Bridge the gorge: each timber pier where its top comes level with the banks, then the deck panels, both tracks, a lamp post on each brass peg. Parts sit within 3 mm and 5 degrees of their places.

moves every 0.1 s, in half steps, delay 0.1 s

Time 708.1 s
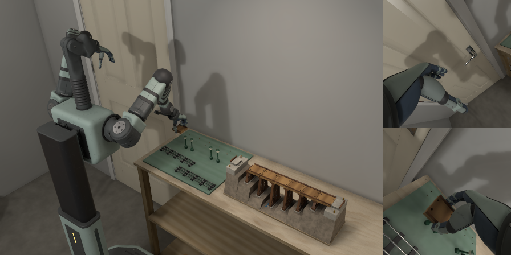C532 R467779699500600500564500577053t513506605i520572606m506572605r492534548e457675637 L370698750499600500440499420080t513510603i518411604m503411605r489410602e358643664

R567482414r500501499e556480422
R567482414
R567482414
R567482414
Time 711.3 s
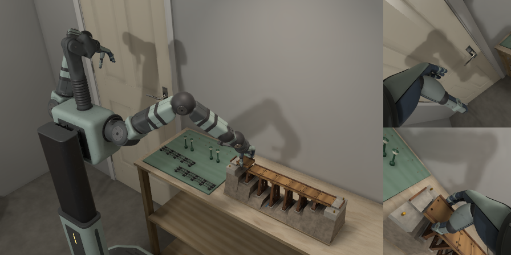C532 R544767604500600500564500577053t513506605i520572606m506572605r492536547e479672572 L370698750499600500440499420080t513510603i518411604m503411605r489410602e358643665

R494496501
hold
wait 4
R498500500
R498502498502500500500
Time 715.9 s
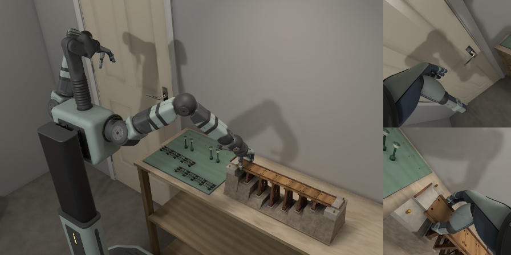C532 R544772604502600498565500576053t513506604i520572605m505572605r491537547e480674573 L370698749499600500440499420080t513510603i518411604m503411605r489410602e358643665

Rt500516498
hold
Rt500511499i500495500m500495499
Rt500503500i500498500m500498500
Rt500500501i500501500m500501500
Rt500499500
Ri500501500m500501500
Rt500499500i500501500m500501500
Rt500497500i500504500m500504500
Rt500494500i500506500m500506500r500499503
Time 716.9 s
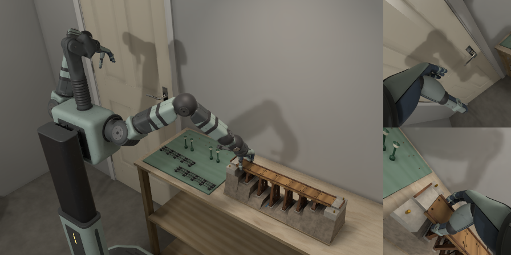C532 R544772604502600498565500576058t513503604i520574605m505574605r491537547e481675573 L370698750499600500440499420080t513510603i518411604m503411605r489410602e358643665

Rt500496500m500505500r500499504
Ri500502500r500499504
R496492501r500499504
R494470503r501499504
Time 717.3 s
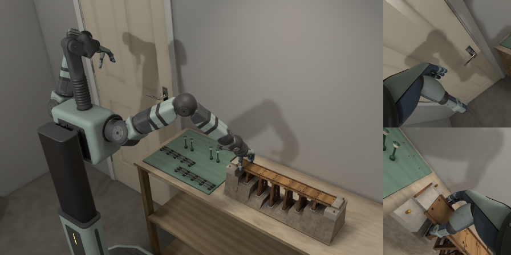C532 R544772604502600498565500576068t513499604i520579605m505579605r491535551e481675573 L370698750499600500440499420080t513510603i518411604m503411605r489410602e358643665

R485452510
R460452532r500499502
R435466553
R418488568500502502500
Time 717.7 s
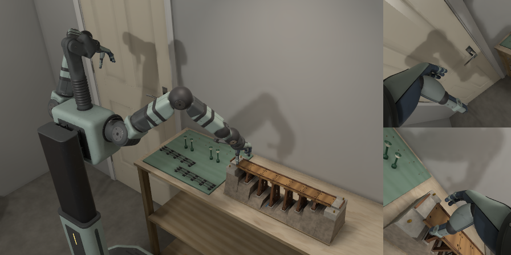C532 R539764609503600498565500576068t513499604i520579605m505579605r492534555e477668575 L370698749499600500440499420080t513510603i518411604m503411605r489410602e358643665

R413508571
R417524570500502502500
R419532570
R420540565500502500500
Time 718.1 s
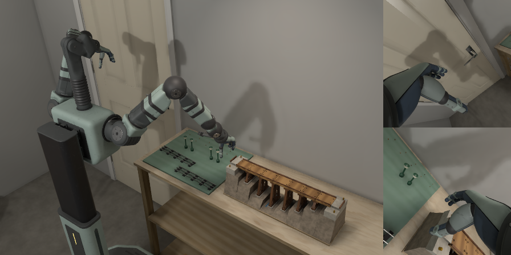C532 R522767624501600498566501575068t513499604i520579605m505579605r491534555e472661584 L370698750499600500440499420080t513510603i518411604m503411605r489410602e358643665

R418544566502502500500e509514553
R418546566502502500500e510520559
R420544565
R420544567500502500500
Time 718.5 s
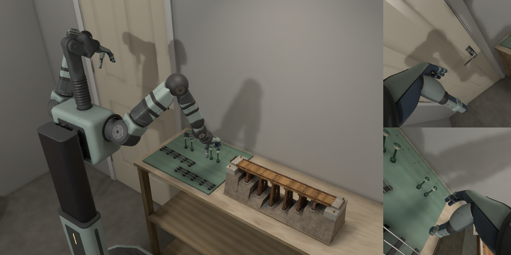C532 R506777638501600499567500574068t513499604i520579605m505579605r491534555e474663595 L370698750499600500440499420080t513510603i518411604m503411605r489410602e358643665

R420544567
R420542567500502502500
R420540567
R418538568502502500500
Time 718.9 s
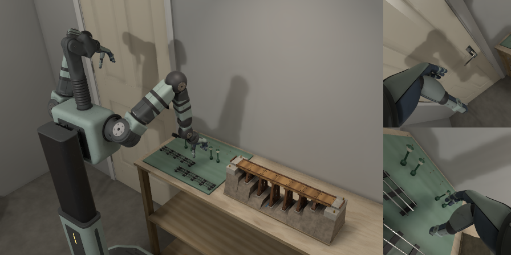C532 R489786653500600499568501573068t513499604i520579605m505579605r491534555e472669614 L370698750499600500440499420080t513510603i518411604m503411605r489410602e358643664

R418538568502504500500
R418536568
R422536565
R433532556500502502500
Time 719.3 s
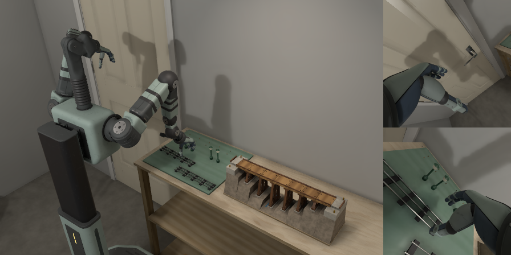C532 R472795668500600499569500572068t513499604i520579605m505579605r491534555e461677635 L370698750499600500440499420080t513510603i518411604m503411605r489410602e358643664

R451528541
R473522522
R489518506
R500510498
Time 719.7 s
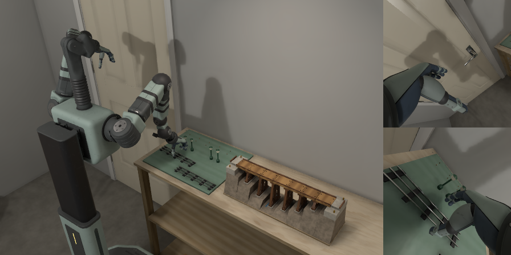C532 R463801676499600499570501571068t513499604i520579605m505579605r491534555e453684645 L370698750499600500440499420080t513510603i518411604m503411605r489410602e358643664

R502504498
hold
hold
hold
hold
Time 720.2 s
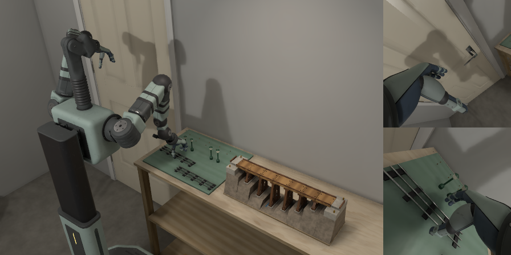C532 R464802676499600499570501571068t513499604i520579605m505579605r491534555e453686645 L370698750499600500440499420080t513510603i518411604m503411605r489410602e358643664

R500500498
R503500495
hold
R501500496
hold
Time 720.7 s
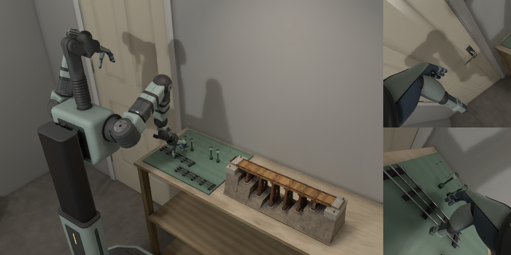C532 R464802675499600499570501571068t513499604i520579605m505579605r491534555e454686645 L370698750499600500440499420080t513510603i518411604m503411605r489410602e358643664

hold
Rt500502500i500497500m500498500
Rt500506500i500494500m500495500
Ri500494500
Rt500506500i500494500m500495500
Rt500505500m500495500
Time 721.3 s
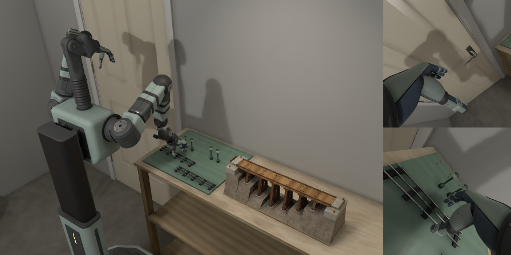C532 R464802675499600499570501571058t513504604i520573605m505575605r491534555e454686645 L370698750499600500440499420080t513510603i518411604m503411605r489410602e358643664

Rt500504500m500498500
Rt500501500
Rt500502500i500498500m500499500
Rt500501500i500499500m500498500
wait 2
R500508498t500502500i500498500m500499500
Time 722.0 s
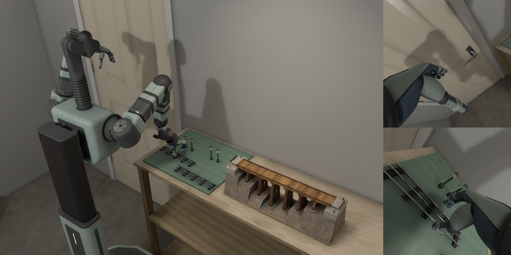C532 R464802675499600499570501571049t513508604i520570605m505570605r491534555e454686645 L370698750499600500440499420080t513510603i518411604m503411605r489410602e358643664

R500518498502500498500t500505500i500495500m500496500
R500522498i500495500m500495500
R498518498t500505500i500495500m500495500
R498514498t500504500i500495500m500495500
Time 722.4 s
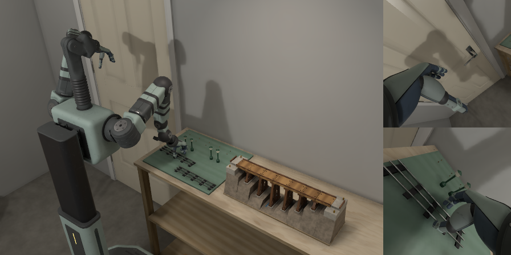C532 R464805675500600500570500572042t513512604i520566605m505567605r491534555e454689647 L370698750499600500440499420080t513510603i518411604m503411605r489410602e358643664

R500508498t500504500i500495500m500495500
Rt500504500i500495500m500495500
R500500498t500499500i500501500m500495500
Rt499500500i499500500m501500500
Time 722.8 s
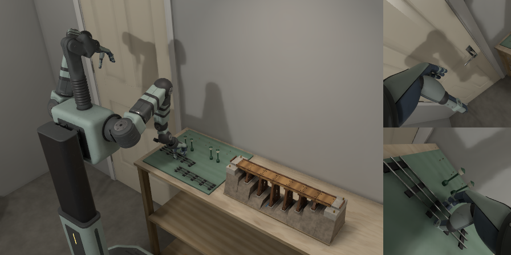C532 R464808675500600500570500571034t513514605i520562605m505561606r491534555e454691647 L370698750499600500440499420080t513510603i518411604m503411605r489410602e358643664

Rt500508499i499496500m500497499
Rt501517497i499492499m500494498r500500498
Rt502521495i499490498m500491497
Rr500500497
Rt502520495i499489497m500489497
R500494498r500500498
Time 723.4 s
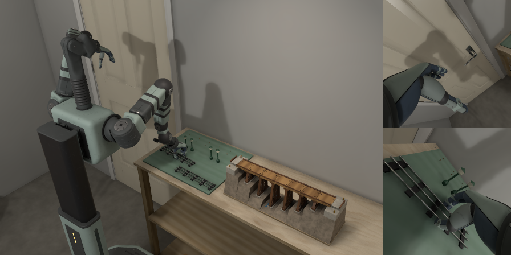C532 R464808675500600500570500571031t513517604i520560605m506560605r491534553e454691647 L370698750499600500440499420080t513510603i518411604m503411605r489410602e358643664

R500474498r500500498
R503452494t501521495m499490497r500500498
R525438474
R550432453r500501498
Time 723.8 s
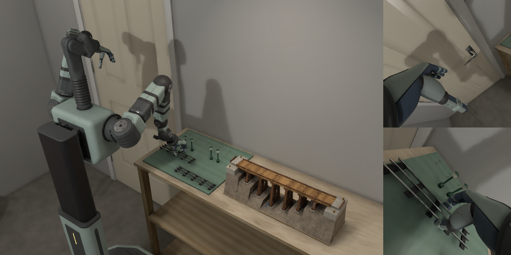C532 R465801675500600500570500572031t513516604i520560605m506560605r491534550e454687646 L370698750499600500440499420080t513510603i518411604m503411605r489410602e358643664

R568434438
R574438433502498502500
R574440433t502521495r500501498
R572438436
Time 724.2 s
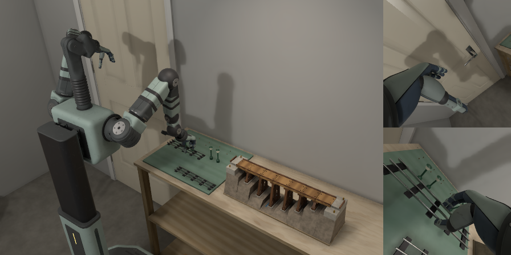C532 R479787662500600501570500572031t513516604i520560605m505560605r491535549e463672630 L370698750499600500440499420080t513510603i518411604m503411605r489410602e358643664

R568436436500498502500
R566434438
R568436436500496500500
R572440436
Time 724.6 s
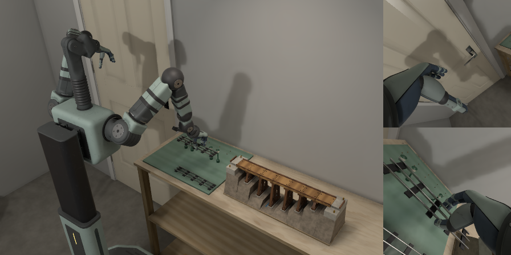C532 R494774649499600501569500573031t513516604i520560605m505560605r491535547e469662607 L370698750499600500440499420080t513510603i518411604m503411605r489410602e358643664

R576448433502498500500
R579456431502498502500
R583466428
R583476428
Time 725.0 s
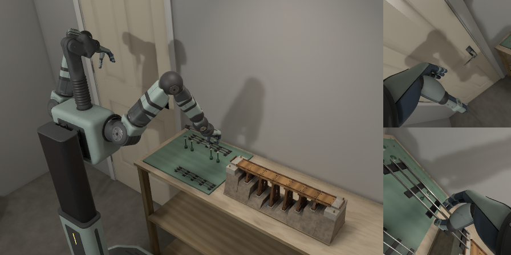C532 R511764634499600502567499574031t513516604i520560605m505560605r491535547e469658587 L370698750499600500440499420080t513510603i518411604m503411605r489410602e358643665

R583484426500498500500e513516474
R584490424
R585498426500498500500
R585502426
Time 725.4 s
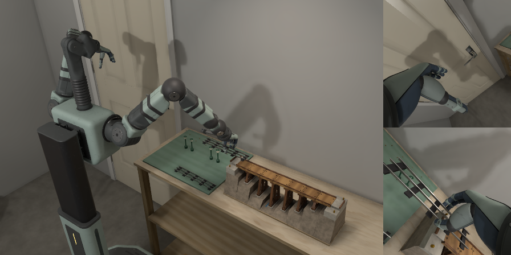C532 R529761618498600502566499575031t513516604i520560605m505560605r491535547e471661578 L370698750499600500440499420080t513510603i518411604m503411605r489410602e358643665

R584500424502498500500
R584496424
R584490424
R581488426500500500500
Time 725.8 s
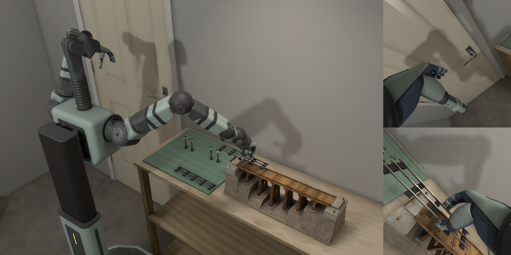C532 R547761602498600503565499576031t513516604i520560605m505560605r491535547e477670570 L370698749499600500440499420080t513510603i518411604m503411605r489410602e358643665

R565496441
R548510455502500500500
R527516474
R509514489
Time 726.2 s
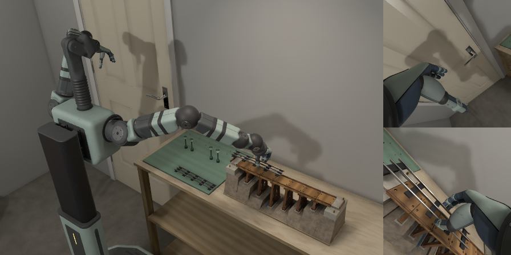C532 R560762591497600504565499576031t513516604i520560605m505560605r491535547e483683565 L370698750499600500440499420080t513510603i518411604m503411605r489410602e358643665

R498508498
R494502501
R494500501
hold
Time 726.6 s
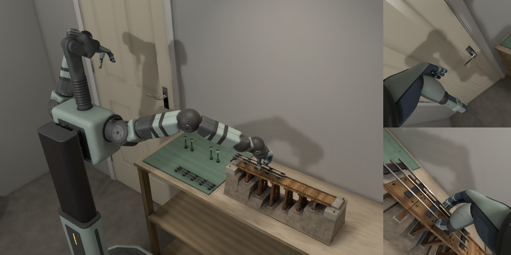C532 R561764590497600504565499576031t513516604i520560605m505560605r491535547e484687564 L370698750499600500440499420080t513510603i518411604m503411605r489410602e357643665

hold
hold
hold
hold
R494494501500498500500
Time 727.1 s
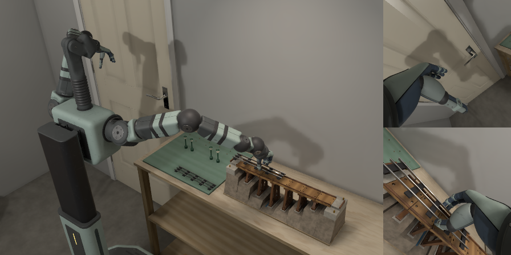C532 R561764590497600504565499576031t513516604i520560605m505560605r491535547e484687564 L370698749499600500440499420080t513510603i518411604m503411605r489410602e358643665

R492494501
hold
hold
hold
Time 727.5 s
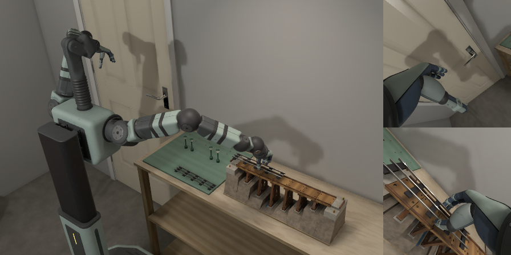C532 R561764590497600504564499577031t513516604i520560605m505560605r491535547e484686564 L370698750499600500440499420080t513510603i518411604m503411605r489410602e358643665

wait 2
R496500501
R496504501498500498500
R496508501
R496508501
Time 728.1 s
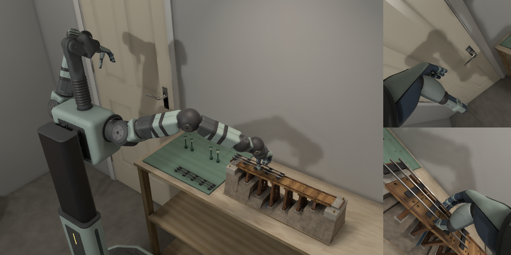C532 R561765590498600503564499577031t513516604i520560605m505560605r491535547e484687564 L370698750499600500440499420080t513510603i518411604m503411605r489410602e358643665

R496508499
R498508498
R496508499
R496506499
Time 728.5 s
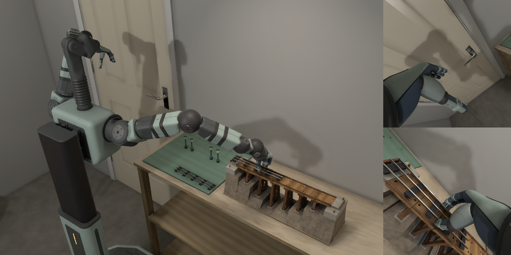C532 R561767590498600503564499577031t513516604i520560605m505560605r491535547e484688565 L370698750499600500440499420080t513510603i518411604m503411605r489410602e358643665

R494502503
hold
R494498501
R494500501
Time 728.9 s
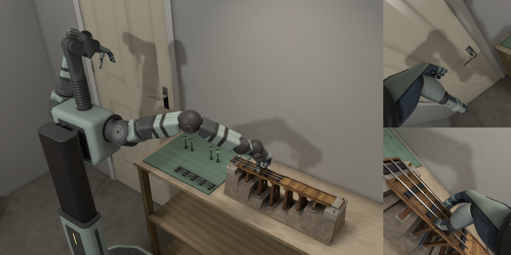C532 R560768591498600503564499577031t513516604i520560605m505560605r491535547e485688565 L370698750499600500440499420080t513510603i518411604m503411605r489410602e358643665

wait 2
Rt503521495r500501500
hold
Rt502511498i500495499m500495498
Rt499500500i500500501m500499500r500499500
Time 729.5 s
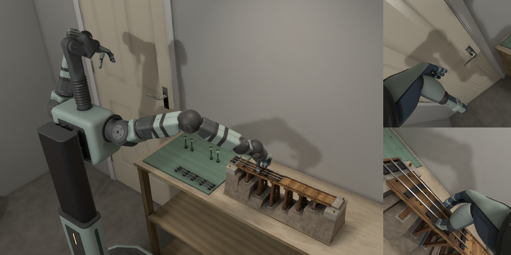C532 R560768591498600503564499577031t513516604i520560605m505560605r491536547e485688565 L370698750499600500440499420080t513510603i518411604m503411605r489410602e358643665

Rt500499500i500501500m500501500
hold
Rt500499500i500502499m500501500
Rt500498500i500502500m500502500
Rt500494500i500506500m500506500
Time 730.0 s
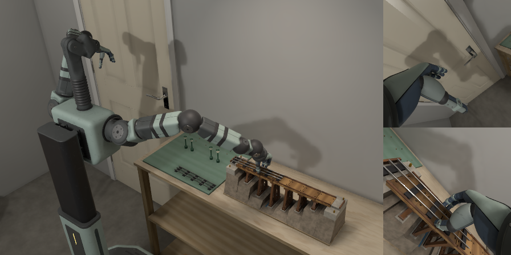C532 R560768591498600503564499577033t512515604i520561605m505561605r491535547e485688565 L370698750499600500440499420080t513510603i518411604m503411605r489410602e358643665

Rt501490500i500511500m500511500r500499504
Rt501488500i500512500m500512500r500500505
Rt501487500i500513500m500512500r500500506
Rt501489500i500502500m500505500r500499505
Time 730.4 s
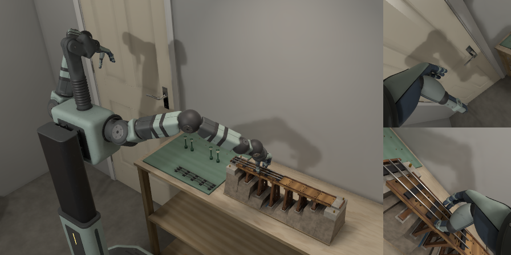C532 R560768591498600503564499577044t513512604i520570605m505569605r491535550e485688565 L370698750499600500440499420080t513510603i518411604m503411605r489410602e358643665

Ri500498500m500498500
R491492495t500491500i500496500
R488472498
R469456512t500495500
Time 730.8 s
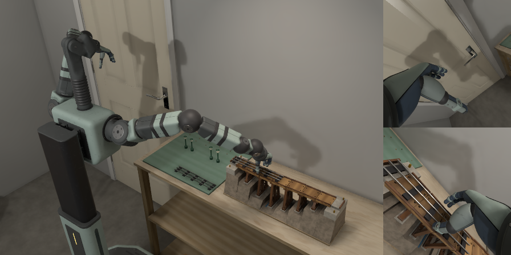C532 R560768591498600503564499577052t513507604i520571605m505572605r491534555e485688565 L370698750499600500441499420080t513510603i518411604m503411605r489410602e358643665

R440456530500500498500t500504500m500499500
R415468542498502498500t500507500
R403482546r500500501e464422549
R399496546498502500500e468434561
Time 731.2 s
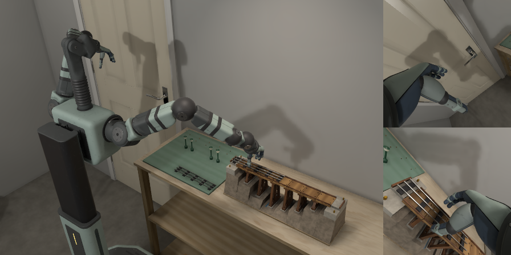C532 R550760596499600503565499576053t513505604i520570605m505571605r491534555e478673568 L370698749499600500440499420080t513510603i518411604m503411605r489410602e357643665

R401506544e469448557
R403512544498502500500e472458562
R403516544e474468560
R405524543
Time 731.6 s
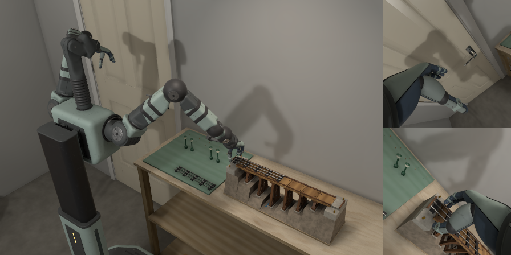C532 R529761606499600501566500575050t513508604i520570605m505570605r491534556e472661581 L370698750499600500440499420080t513510603i518411604m503411605r489410602e358643665

R407534543500500500500
R415548540
R422564535500502500500
R431574530
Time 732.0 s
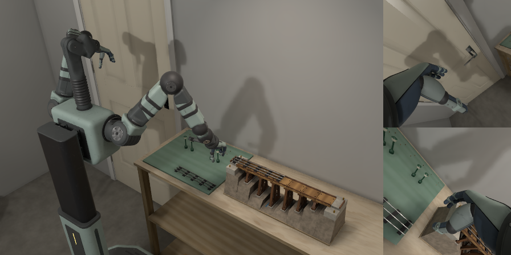C532 R511769616499600501566500575049t513508604i520570605m505570605r491534556e470659589 L370698750499600500440499420080t513510603i518411604m503411605r489410602e358643665

R437578529498500500500
R437580529498500500500
R437580527500502498500
R445572524
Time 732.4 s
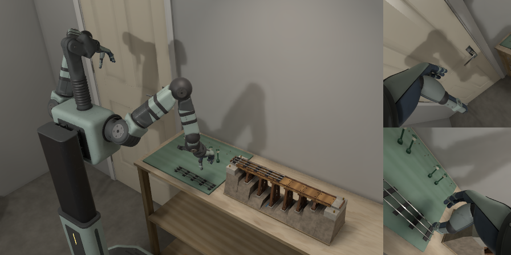C532 R497785622499600500567501574049t513508604i520570605m505570605r491534556e478670595 L370698750499600500440499420080t513510603i518411604m503411605r489410602e358643665

R456562518
R471544512500500500500
R485528506
R494516501
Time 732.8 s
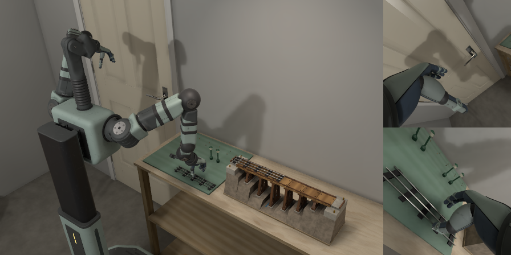C532 R488799627500600500568500574049t513508604i520570605m505570605r491534556e485684600 L370698750499600500440499420080t513510603i518411604m503411605r489410602e358643664

R498508500
R498504498
hold
hold
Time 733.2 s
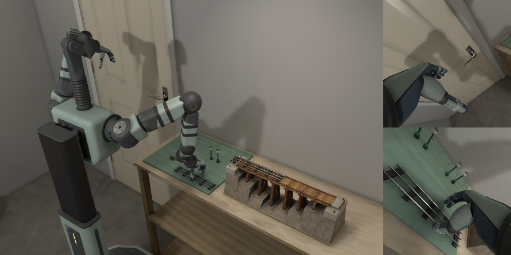C532 R488802627500600500567500574049t513508604i520570605m505570605r491534556e486687600 L370698750499600500440499420080t513510603i518411604m503411605r489410602e358643664

hold
hold
hold
R500500498
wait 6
R500506498t500504500i500496500m500497500
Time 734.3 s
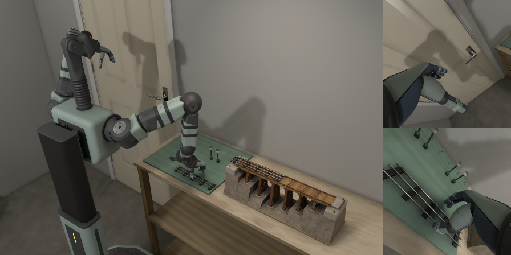C532 R488802627500600500567500574049t513508604i520570605m505570605r491534556e486687600 L370698750499600500440499420080t513510603i518411604m503411605r489410602e358643665

R500516498t500505500i500495500m500495500
R498520498t500505500i500495500
R498518500t500505500i500495500m500495500
R498514500t500504500i500495500m500495500
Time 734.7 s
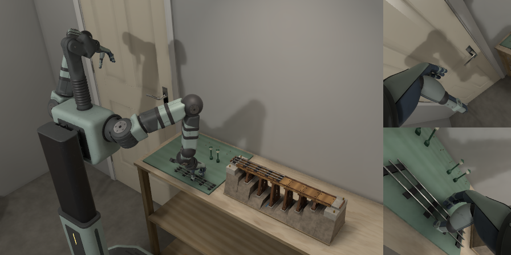C532 R488805627500600500567500574040t513513604i520565605m505566605r491534556e487690600 L370698750499600500440499420080t513510603i518411604m503411605r489410602e358643665

R498508498t500504500
Rt500504500i500496500m500496500
Rt500499500i501500500m501500500
Rt500507499i500497499m500497499r500500499
Rt501515497i499494499m500494498r500500497
